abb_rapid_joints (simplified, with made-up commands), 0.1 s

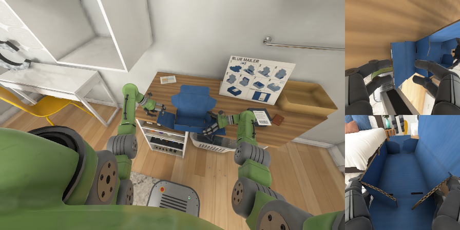R joints 13 25 32 20 104 -125 29, 567 -115 32, -9 91 -41, 99 6 -8, 126, tips 18 -83 141, 18 91 136, -18 77 145, -18 -79 144. L joints 20 -10 79 29 77 -123 122, 545 191 80, 17 -50 -85, 2 -86 52, 44, tips 18 30 131, 18 -30 131, -18 -30 131, -18 30 131. Torso joints 693. Base. Camera 103 -31 714, 57 17 -80, 24 -97 -3
T_ROB_R: MoveAbsJ [12.8,25.0,32.3,19.6,103.8,-124.7,28.9], v10, fine, tool0;
T_ROB_R: g_MoveTo 126.1;
T_ROB_R: Set_thumb [18.5,-83.0,140.9];
T_ROB_R: Set_index [18.4,91.0,135.9];
T_ROB_R: Set_middle [-18.4,77.0,144.9];
T_ROB_R: Set_ring [-18.4,-78.7,143.7];
T_ROB_L: MoveAbsJ [20.2,-9.5,79.0,29.3,76.7,-122.6,121.7], v10, fine, tool0;
T_ROB_L: g_MoveTo 44.0;
T_ROB_L: Set_thumb [18.5,30.3,131.0];
T_ROB_L: Set_index [18.4,-29.7,130.5];
T_ROB_L: Set_middle [-18.4,-29.7,130.5];
T_ROB_L: Set_ring [-18.4,29.6,130.6];
Set_torso [692.9];
Set_base [0.0,0.0,0.0];

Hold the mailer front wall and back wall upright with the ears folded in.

T_ROB_R: MoveAbsJ [12.6,26.1,31.1,18.8,103.4,-124.6,29.3], v50, fine, tool0;
T_ROB_R: g_MoveTo 123.3;
T_ROB_R: Set_thumb [18.5,-64.7,147.1];
T_ROB_R: Set_index [18.4,66.6,145.2];
T_ROB_R: Set_middle [-18.4,50.9,150.9];
T_ROB_R: Set_ring [-18.4,-49.4,150.3];
T_ROB_L: MoveAbsJ [20.2,-9.3,78.8,29.2,76.6,-122.5,121.7], v10, fine, tool0;
T_ROB_L: g_MoveTo 44.4;
T_ROB_L: Set_index [18.4,-30.3,130.4];
T_ROB_L: Set_middle [-18.4,-30.3,130.4];
T_ROB_L: Set_ring [-18.4,29.6,130.7];
